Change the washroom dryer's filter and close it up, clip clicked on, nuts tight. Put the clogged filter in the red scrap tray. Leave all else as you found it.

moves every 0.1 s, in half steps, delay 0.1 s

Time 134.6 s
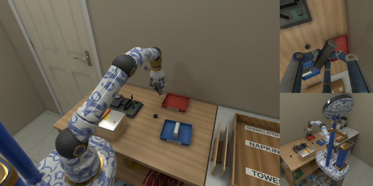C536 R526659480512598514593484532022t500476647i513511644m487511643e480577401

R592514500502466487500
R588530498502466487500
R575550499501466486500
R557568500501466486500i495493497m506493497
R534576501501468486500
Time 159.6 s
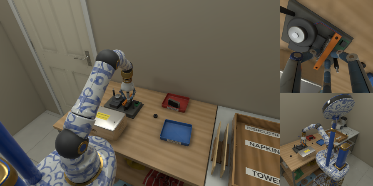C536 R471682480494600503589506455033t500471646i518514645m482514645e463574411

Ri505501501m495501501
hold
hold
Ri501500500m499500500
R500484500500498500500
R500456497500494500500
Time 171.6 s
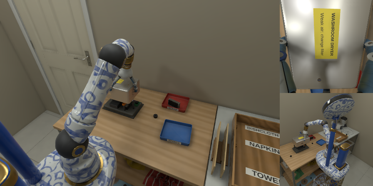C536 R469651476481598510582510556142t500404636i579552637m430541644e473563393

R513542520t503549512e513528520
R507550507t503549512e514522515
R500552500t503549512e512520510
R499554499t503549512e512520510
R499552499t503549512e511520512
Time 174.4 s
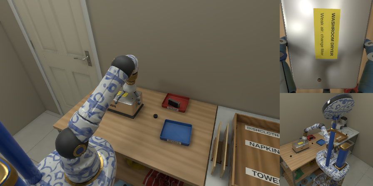C536 R471682481482598511582509557142t500404636i579552637m430541644e479579404

R501506499t504548511
R500506500t504548512
R500506500t504548512
R499506499t504548512
R500506497t504548512
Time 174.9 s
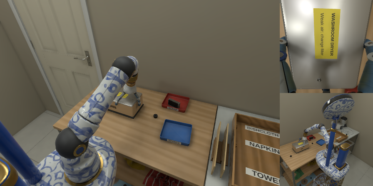C536 R471685481482598511582509557142t500404636i579552637m430541644e479580405

R500506497t504548511
R500506500t504548512
R500502500t504548512
Rt504548512
R501496499t504549512
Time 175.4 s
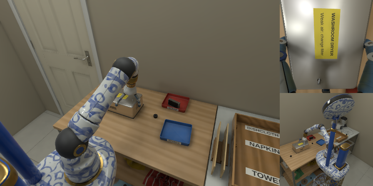C536 R471687481482598511582509556142t500404636i579552637m430541644e480581405

Rt504548512
Rt504548512
Rt504548512
Rt504548512
Rt504548512
R500498500t504548511
R500500500t504548512
Rt504548512
R501500499t504548512
Rt504548512
Rt504548512
Rt504548512
R500496500t504548512
Rt504548512
R500496500501500501500t504548512
Rt504548511
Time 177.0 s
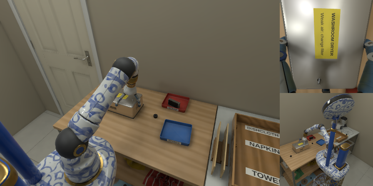C536 R471687481482598511582509556142t500404636i579552637m430541644e480581405

Rt504548512
Rt504548512
Rt504548512
Rt504548511
R500500500500500500500t502534511i456461511m514493504
Rt501509505i490491507m504498502
Rt500499500i501500500m499500500
Rt500499499i502499500m499501500
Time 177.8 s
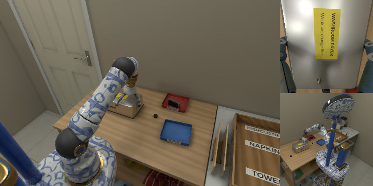C536 R471687481482598510582509557142t500403636i578553637m429541644e479581406

Rt500499499i501499500m499501500
Rt500499498i501499500m498501500
Rt500494495i507501497m495503499
Rt500489492i512502494m486508492
Ri514501493m480511486
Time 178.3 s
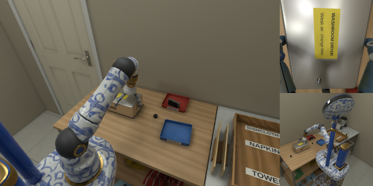C536 R471687481482598511582509556142t500397631i586556633m424545642e479581405

Rt500496497i507500496m480511484
Ri502498499m490505492
Rt500500499m498501498
R500496500t500501501i500499500
R499486499i498499501
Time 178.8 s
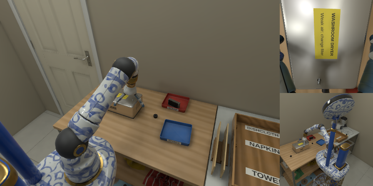C536 R471687481482598511582509556142t500393628i595555629m406554630e479581405

R500474497
R501458499
R500446500
R500440500
R500440500501496499500t500503503i497498502m503498502
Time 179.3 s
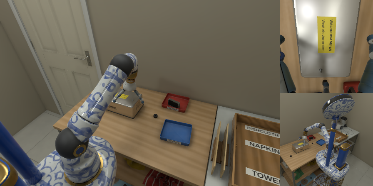C536 R471677480482598511582509556142t500393629i592553631m407554630e478577403

R503444497502484496500t500509508i492495506m509495506
R510452493503472494500t500512509i489494508m511494508
R522462488503466494500t500513510i490494508m511494508
R532472484502464493500t500512508i491495507m510494508
R539484480502464493500t500510507i489494508m510494508
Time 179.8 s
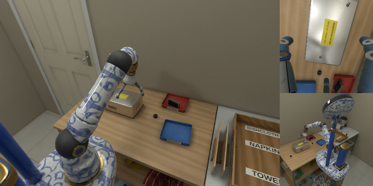C536 R474665479484598510569504572142t500407640i581547639m418547639e477571398

R541492479503464492500t500510506i489494507m510494507e525504480
R543498476503464492500t500509503i489494504m511494504e525506480
R543500476502464493500t500508502i489494502m512493502
R542500478502464493500t500506500i490494500m510494500
R542500478502464493500t500504500i490494500m510494500
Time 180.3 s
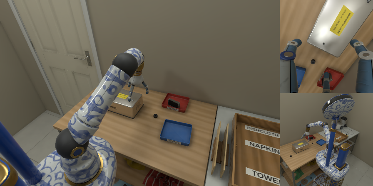C536 R485663473488599508541498591136t500421647i565538647m435538647e483571393

R543500476500464494500t500505500i491494500m510494500
R545500478500464494500t500508500i490494500m511494500
R543500479502466493500t500510500i490494500m511494500
R543502476502466493500t500510500i490495500m510494500
R542504475500464494500t500509500i490494500m511494500
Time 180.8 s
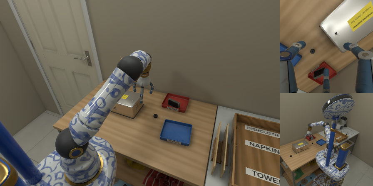C536 R497664467491599506510495599105t500433647i550529647m451529647e487573389

R543506476500464494500t500509500i490494500m510494500
R542510478500464494500t500509500i490494500m510494500
R541516479500464494500t500510500i490494500m510494500
R538522482499464493500t500510500i489494500m510494500
R533528483499464493500t500509500i489494500m510494500e523522492
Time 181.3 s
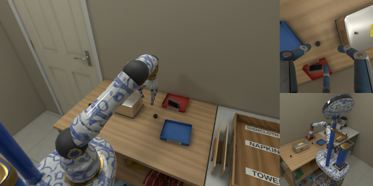C536 R508667461494600504476495597073t500447647i536520647m465520647e492575385

R529534484500464494500t500511500i494497500m504497500
R526540487499464496500t500512500i495497500m504498500
R520542490499464496500t500512500i497498500m503498500
R514544492497464494500t500512500
R510546493497464494500t500511497i485491494m515491495
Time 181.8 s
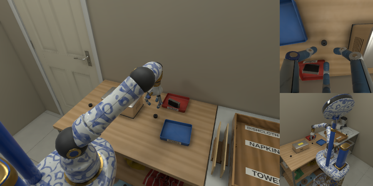C536 R515676458497600502446497584048t500465647i526515647m473515647e498582384

R506548497499466496500t500502500i499500500m501500500
R503548500500474497500t500505499i494497498m506497498
R500544500500484497500t500499501i507504502m494504502
R500528500
hold
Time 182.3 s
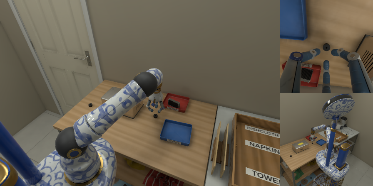C536 R516688457500600500428500569036t500472646i521513645m478513645e500588386

hold
hold
hold
R499520499t500502500i498499500m501499500
R499540499i497498499m503498499
R500546500t500501500i499499500m501499500
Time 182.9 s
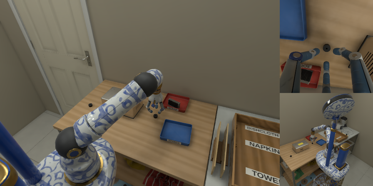C536 R516690457500600500428500569041t500471646i525514646m475514646e500589386

R501540499t500502499i497498499m503498499
R501532499t500506498i493496497m508496497e507522505
R500526500t500501500i499500500m501499500e507520502
R500514500t500504500i495497499m505497499
R500506500t500497501i504502502m495503502
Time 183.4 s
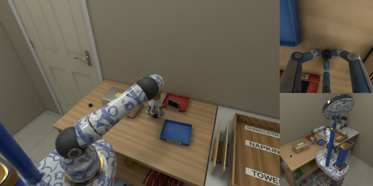C536 R516700457500600500428500569029t500476645i519511644m481511644e502596388

Rt500497501
hold
Rt500501501i499500501m501499501
Rt500504500i497498500m504498500
Rt500505500i496498500
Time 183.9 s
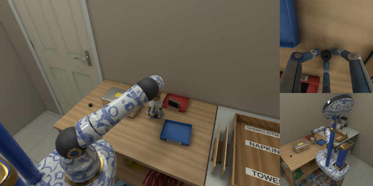C536 R516701457500600500428500569037t500473646i522513646m477513646e502596388

Rt500505500i496498500m505498500
Rt500501500i499500500m501500500
Rt500503499i495497498m505497498
Rt500507497i490494496m510494496
Rt500511495i487492493m514492493
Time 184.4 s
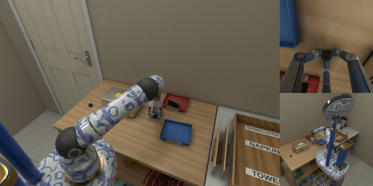C536 R516701457500600500428500569027t500479646i518511646m482511646e502596388

Ri488493494m512493494
Ri488494494
Rt500509496
hold
hold
R500466500
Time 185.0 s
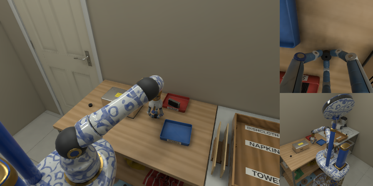C536 R516701457500600500428500569023t500480646i517510646m483510646e502596388

R500434500500498500500
R500422497500490500500
R499428499500480500500
R497438500500470500500
R496446501499464501500
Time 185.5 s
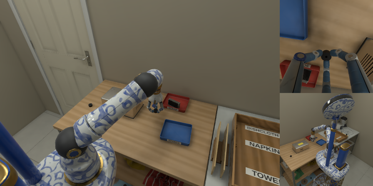C536 R516687457500600501423500564023t500480646i517510646m483510646e500588385

R494450503499460501500
R490452504500460500500e499488490
R486452505499460499500e498488491
R484454506499462499500
R480456510500460500500
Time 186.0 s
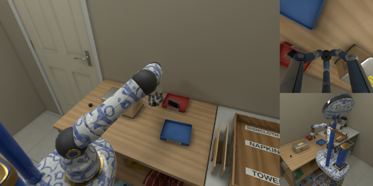C536 R514674457500600500406500533023t500480646i517510646m483510646e499583382

R474460510500460500500
R470464511499462501500
R465470516499462501500
R461478517500462500500
R457482518500460500500
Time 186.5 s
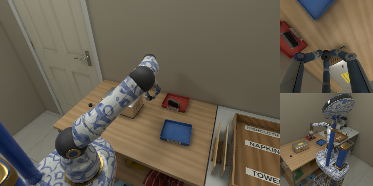C536 R507664461500600500400500498023t500480646i517510646m483510646e497580382

R455488517500460500500
R455494519500462500500
R454498521500462500500e496510517
R452500519500462500500
R454500518500462500500
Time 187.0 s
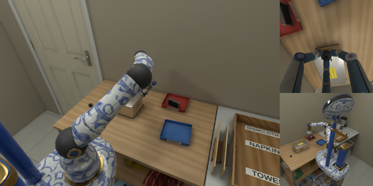C536 R495661465500600500407500463023t500480646i517510646m483510646e495580386

R454500518500462500500
R455500519500460500500
R455502519500460500500
R463512515501462501500
R470520511501466501500
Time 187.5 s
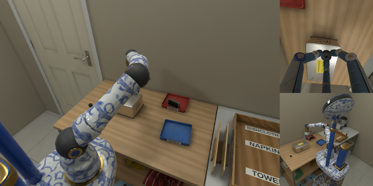C536 R483661471500600500426500433023t500480646i517510646m483510646e493581391

R484518506500478500500
R494508503500490500500
R500502500
hold
hold
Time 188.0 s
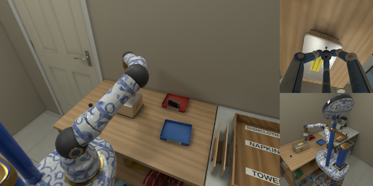C536 R479664472500600500439500421023t500480646i517510646m483510646e492584393

R499520501
R497538503e507522510
R499544501e508524509
R500536500e507520507
R500528500
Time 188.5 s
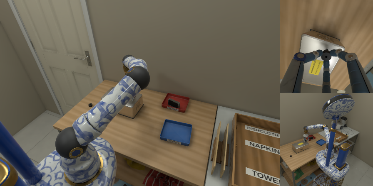C536 R479671473500600500439500421023t500480646i517510646m483510646e494587395

R500520500
R500512500
hold
hold
R500502500500542500500m512492494
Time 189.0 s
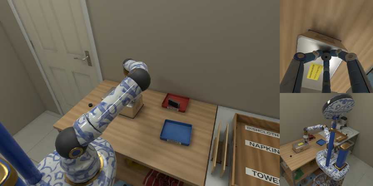C536 R479675473500600500439500421023t500480645i517510645m483510646e494589396

R500502500500586500500
R500502500500604500500
R503500500500606500500e486482505
R503500500499608501500
R500502500499606501500
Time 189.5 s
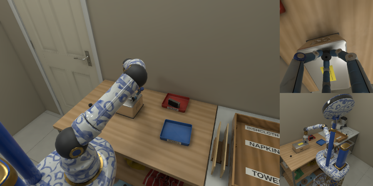C536 R479675473500600500403500477023t500480645i517509645m483510646e491585396

R500502500500604500500
R500500500500606500500
R500500500501606501500e483482505
R500502500501606501500
R500502500500606500500
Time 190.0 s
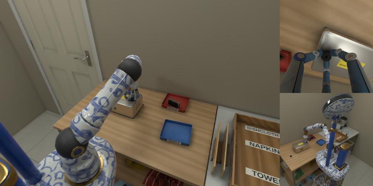C536 R479675473500600500425500567023t500480645i517509645m483510646e485579398

R500502500499606501500
R500500500499606501500
R500500500500604500500e479486506
R500502500500606500500
R500502500501606501500
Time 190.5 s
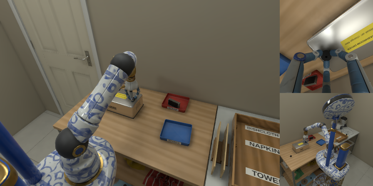C536 R479675473500600500512500599023t500480645i517509645m484510646e479574400

R499500501501604501500
R499500499500604500500
R499502501500604500500
R499502501501606501500t500508497i487495495m511491494e477492508
R499500501501606501500
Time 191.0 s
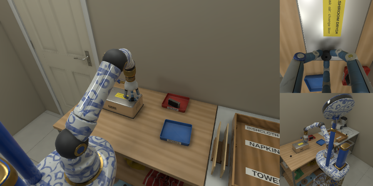C536 R479675472500600500588500547023t500480645i517509645m484510646e471571403

R499502501499604501500
R497502500499604501500
R497502500500604500500
R497502500500606500500e476494509
R499502501500602500500t500506498i491495496m509494496
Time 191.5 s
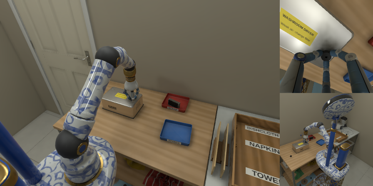C536 R479675472500600500589500455023t500480646i516510646m483509646e464569405

R499502501500578500500t500502500i497498499m503498499
R499502501500550500500t500499500i500501500m499500500
R499502501500524500500t500499500i501501500m499500500
R499502501500508500500t500498500i501501500m498500500
Rt500497500i501501500m498500500
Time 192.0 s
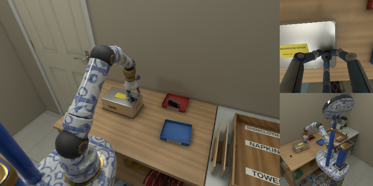C536 R479675473500600500547500412026t500479646i518511646m482511646e460568407

Ri502501500m498500500
Ri501501499
hold
Rt500499500i501501500m499501500
R500502497i502501501m498501500
Rt500498500
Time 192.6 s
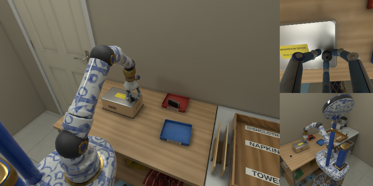C536 R479676473500600500547500412032t500476646i520512646m479511646e460568407

Rm499501500
Ri501500500
hold
R500500500500476500500
R500500500500434500500
R500498500500402500500
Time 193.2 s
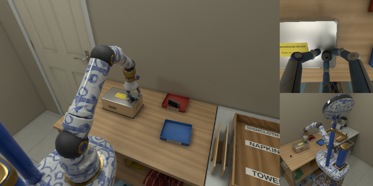C536 R479676472500600500558500418035t500474646i522513646m478512646e460568407

R500498500500390500500
R501500501500390500500e535508487
R503500500500390500500
R503500500501390499500
R499500499500390500500
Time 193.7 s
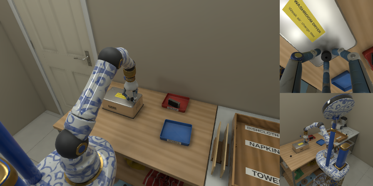C536 R479676473500600500600500503035t500474646i522513646m478513646e468570404

R499500499500390500500e533514489
R503500500500390500500
R503498500500390500500
R500500500500390500500
R500500500501390499500e532516490
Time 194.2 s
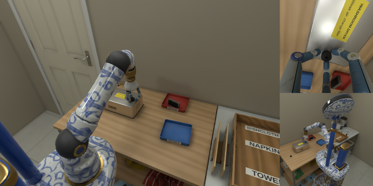C536 R479676473500600500551500586035t500474646i522513646m478513646e475573402

R500500500500388500500
R500498500499390499500
R499500499499390499500
R500500500501390499500e529522490
R501500499500390500500
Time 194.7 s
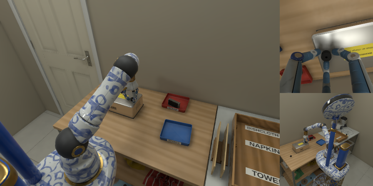C536 R479676472500600500454500589035t500474646i522513646m478513646e482577399

R501500499500390500500
R500500500499388499500
R500500500499390499500t500504500i496498500m504498500e523524495
R500500500500390500500
R500500500500414500500i496498500
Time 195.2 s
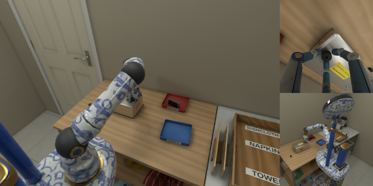C536 R479676472500600500400500509032t500476646i521512647m479512646e489583397

R500500500501458499500t500504500i497498500m503498500
R499500499500488500500t500501500i497498499m503498499
Rt500504498i493495496m507496496
Rt500507496i489493494m512494494
Rt500505497i492495496m510496495
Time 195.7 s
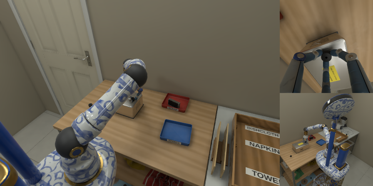C536 R479676472500600500402500479025t500479646i517510646m481509646e491585397

R500498500500524500500m509497496
R500498500500566500500e490488501
R500498500500596500500t500505498m509495496
R501498499500606500500t500506498i490496496m510493496
R500498500500606500500t500507498i488496495m511492495
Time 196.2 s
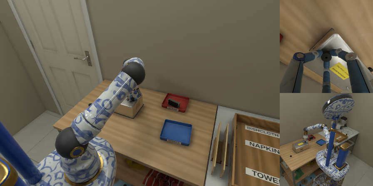C536 R479676473500600500404500528024t500480645i518509646m483511646e489583397

R500498500500608500500t500507497m511492494e480480505
R500498500501608501500i487496494
R500500500501608501500m511492494
R500498500500608500500m510492494
R500498500500606500500e477484508
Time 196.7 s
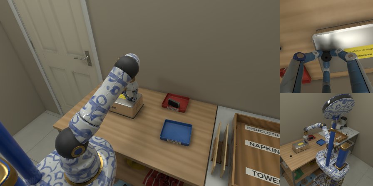C536 R479676473500600500470500595023t500480645i517509646m483510646e483577399

R500498500500606500500
R500498500501606501500
R500498500501606501500
R500498500501606501500
R500498500499606501500
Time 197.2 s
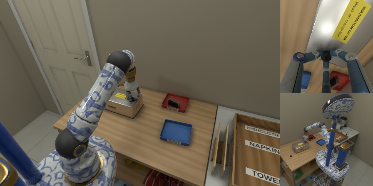C536 R479676473500600500562500579023t500480645i517509645m483509646e476573401

R499498499499608501500e476490509
R499498499500608500500i488497495m511492494
R499498499500608500500
R499498499500606500500
R499498499500608500500
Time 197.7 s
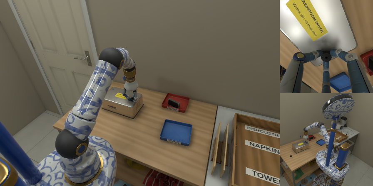C536 R479676473500600500600500493023t500480645i517510646m483509646e469570404

R499498499500608500500e474494507
R497498500500606500500
R497498500500590500500t500504499i494498498m505496498
R497500500500566500500t500499500i499500500m500499500
R500500500500538500500i501500500m499500500
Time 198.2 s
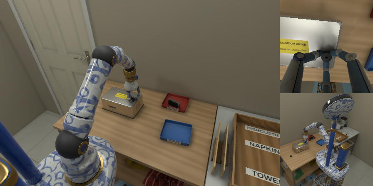C536 R479676472500600500556500417024t500480645i518510646m482510646e462568406

R500500500t500498500i501501500m498500500
Rt500498500
R499500499500500500500
Rt500500499m499500500
Rt500501500i500501499
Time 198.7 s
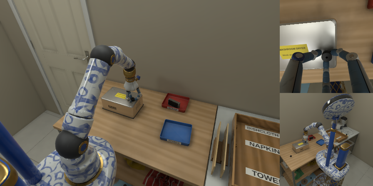C536 R479676472500600500547500412029t500477645i520511646m481510646e460568407

R500500500500476500500
R500500500500432500500
R500498500500402500500
R500498500500392500500i500499500e535506487
R500500500501390499500m500501500
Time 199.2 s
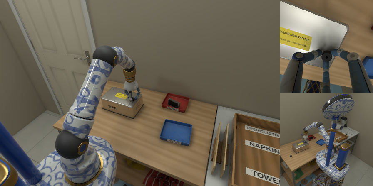C536 R479676472500600500584500446029t500478645i520512645m480510646e463569406

R503500500501390499500t500499500i501500500m499501499
R500500500500390500500t500498501i502501501m499501500
R500500500500390500500t500497501m498501500
R501500499500390500500t500497501e533514489
R501498499499388499500m499501501
